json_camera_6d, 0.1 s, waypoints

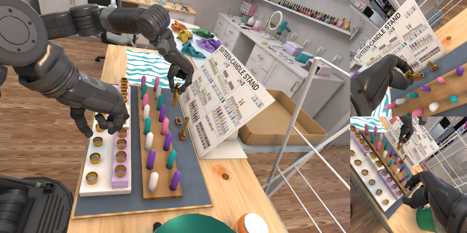R -152 24 389, -21 76 62, 80 -23 55, 26, tips 15 26 125, 24 67 126, 6 67 125, -10 40 66, -21 39 60. L 7 -93 659, -19 76 62, -97 -4 -25, 6, tips 15 -34 124, 24 -56 126, 6 -56 125, -10 -40 61, -21 -40 55. Base. Camera 508, 20 -76 -62
{"right": {"position": [-0.152, 0.024, 0.389], "rotation": [-0.558, -0.612, 0.560, 0.804, -0.231, 0.549], "gripper": 0.026, "thumb": [0.015, 0.026, 0.125], "index": [0.024, 0.067, 0.126], "middle": [0.006, 0.067, 0.125], "ring": [-0.010, 0.040, 0.066], "little": [-0.021, 0.039, 0.060]}, "left": {"position": [0.007, -0.093, 0.659], "rotation": [0.168, 0.648, -0.742, -0.966, -0.040, -0.254], "gripper": 0.006, "thumb": [0.015, -0.034, 0.124], "index": [0.024, -0.056, 0.126], "middle": [0.006, -0.056, 0.125], "ring": [-0.010, -0.040, 0.061], "little": [-0.021, -0.040, 0.055]}, "base": [0.000, 0.000, 0.000]}

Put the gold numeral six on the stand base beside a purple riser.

{"right": {"position": [-0.152, 0.024, 0.390], "rotation": [-0.559, -0.611, 0.561, 0.803, -0.229, 0.551], "gripper": 0.026, "thumb": [0.015, 0.027, 0.124], "index": [0.024, 0.066, 0.125], "middle": [0.006, 0.067, 0.125], "ring": [-0.010, 0.041, 0.066], "little": [-0.022, 0.039, 0.060]}, "left": {"position": [-0.037, -0.092, 0.630], "rotation": [0.168, 0.649, -0.742, -0.965, -0.045, -0.258], "gripper": 0.000, "thumb": [0.016, -0.046, 0.121], "index": [0.023, -0.049, 0.124], "middle": [0.005, -0.051, 0.123], "ring": [-0.010, -0.040, 0.059], "little": [-0.021, -0.040, 0.054]}, "base": [0.000, 0.000, -0.001]}
